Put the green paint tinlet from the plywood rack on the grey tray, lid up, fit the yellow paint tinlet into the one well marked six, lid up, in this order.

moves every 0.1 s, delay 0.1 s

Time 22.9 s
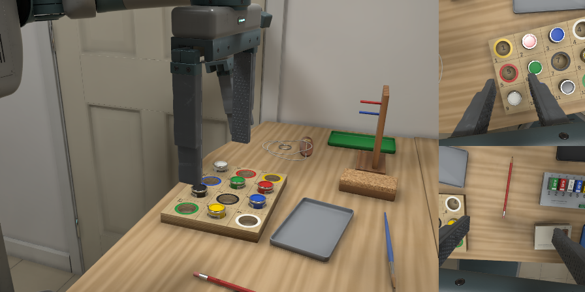C521 R500550367500600500458500409128e423499334 L510573448521597491458501409050e495503539

L488540469
L492533481499501499500
R499499500 L496522491
L498512497
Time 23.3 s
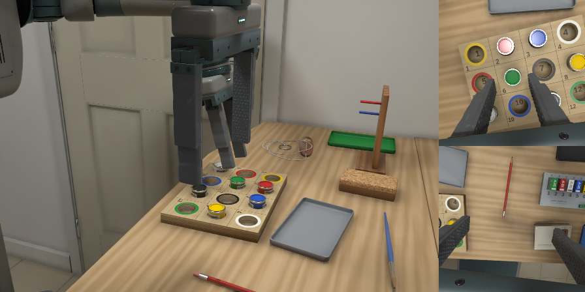C521 R500550367500600500458500409128e423499334 L507585439523597490458500409050e497510531

hold
hold
hold
hold
hold
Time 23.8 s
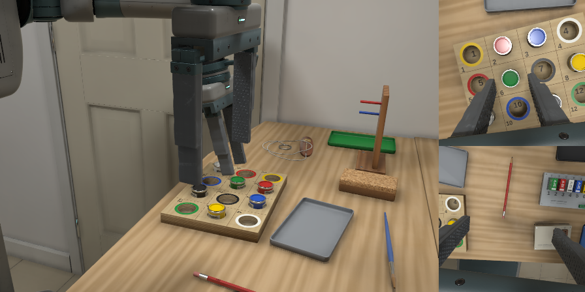C521 R500550367500600500458500409128e423499334 L507586439523597489457500409050e497511531

hold
L498498500
hold
L498498500
L498498500
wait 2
L499500500
L503506499
L506512499
L507517499
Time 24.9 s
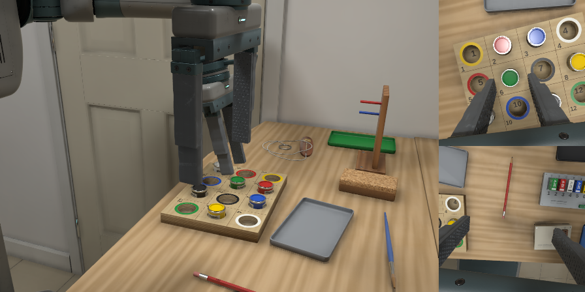C521 R500550367500600500458500409128e423499334 L508587439523597489457500410050e497511531

L504518499
L501516500
L500512500
R498499500 L499507500
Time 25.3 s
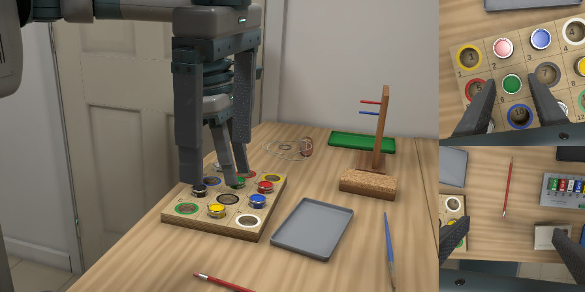C521 R500550367500600500458500409128e423499334 L509593439523597489457500409050e497515530

L499503500
hold
L499500500500500500460
L499499500500500500460
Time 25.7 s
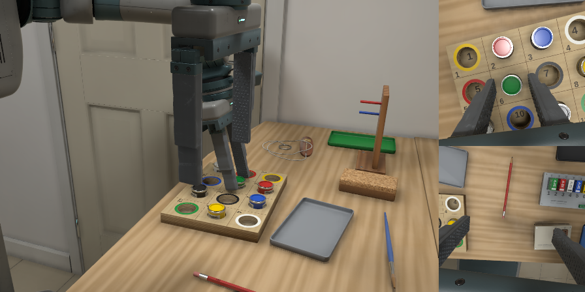C521 R500550367500600500458500409128e423499334 L509594439523597489457500409050e497515530

L499499500500500500460
L499499500500500499490
L499499500500500499490
L498499500500500500490
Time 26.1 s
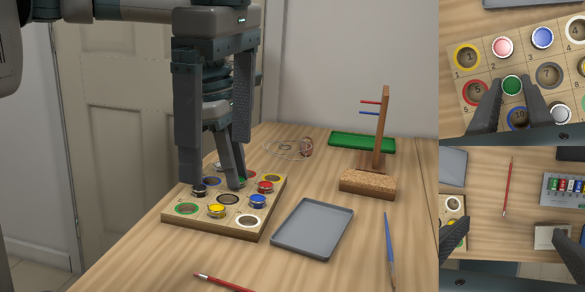C521 R500550367500600500458500409128e423499334 L509594439523597489457500409031e497516530

hold
hold
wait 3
L499494500e500496498
L499489500e501492498
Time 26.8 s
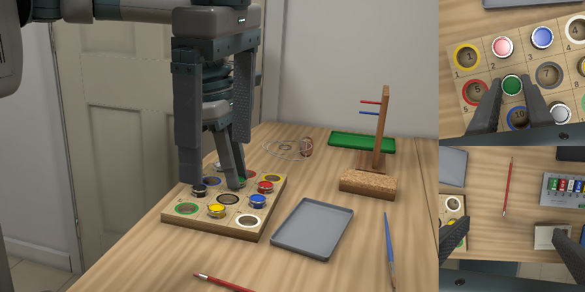C521 R500550367500600500458500409128e423499334 L509594439523597489458500409031e497515530

L499482500
L500478499
L506472494
L514471488
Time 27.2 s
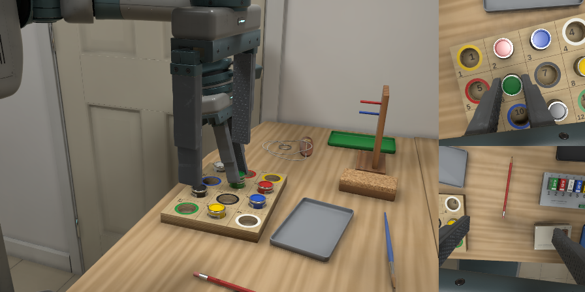C521 R500550367500600500458500409128e423499334 L510589439523597489457500409031e497511530

L526479476
L537487466e504493464
L545494459
L549497457
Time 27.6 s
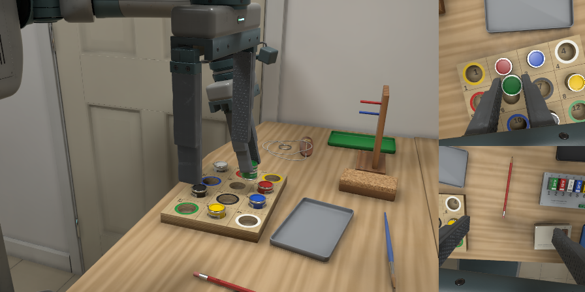C521 R500550367500600500458500409128e423499334 L519583431522597490457500409031e499508521

L550499456
L550500457
L545507461
L537515468e495513455
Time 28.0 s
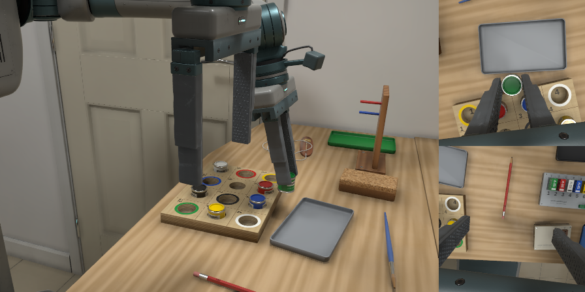C521 R500550367500600500458500409128e423499334 L535583417522597490457500410031e499510505

L524521479e496512466
L513520489e497511479
L505514496e498510490
hold
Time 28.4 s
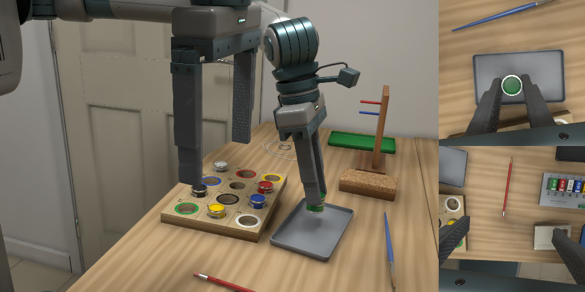C521 R500550366500600500458500409128e423499334 L543589410523597490458500409031e498513497

hold
hold
hold
hold
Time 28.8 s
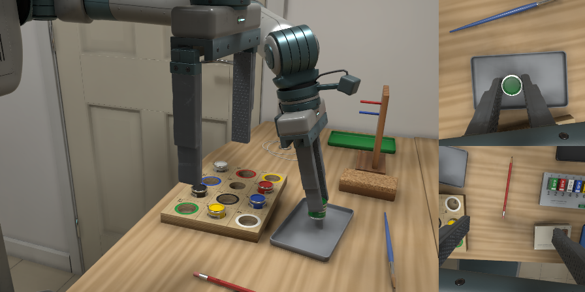C521 R500550366500600500458500409128e423499334 L543590410523597489457500409031e498514497

L500503500
L500507500
L500510500
L500510501
L499508501
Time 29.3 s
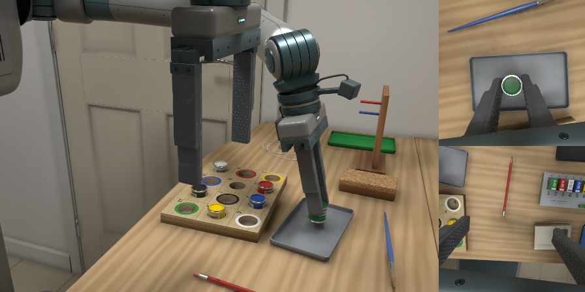C521 R500550367500600500458500409128e423499334 L544593410523597489457500409031e498515497

L499506501
hold
hold
hold
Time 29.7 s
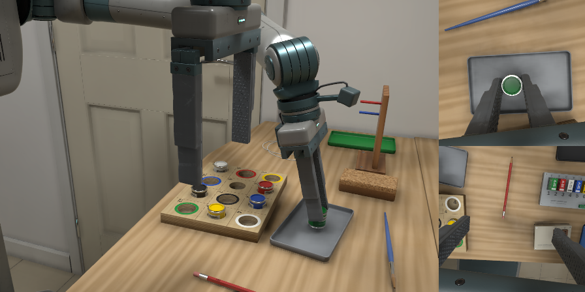C521 R500550367500600500458500409128e423499334 L544595410523597489458500409031e498516497

L498500500500500500519
hold
hold
L499499501
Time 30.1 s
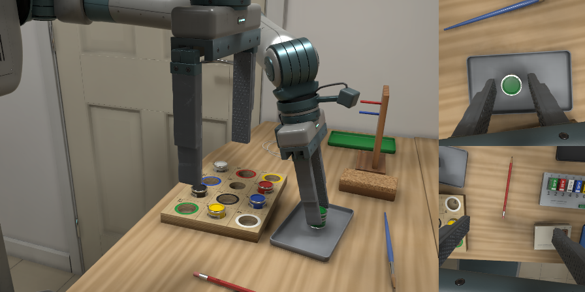C521 R500550367500600500458500409128e423499334 L544595410523597489458500409050e498517497

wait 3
L499493500
L498486500
L494474500
L486466501
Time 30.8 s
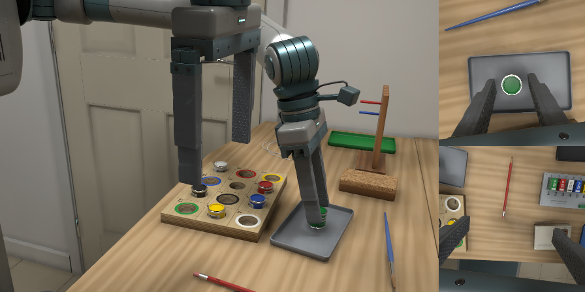C521 R500550367500600500458500409128e423499334 L544593410523597489457500409050e498515497

L470468501e502482508
L453477501e502484509
L441488502
L436494502
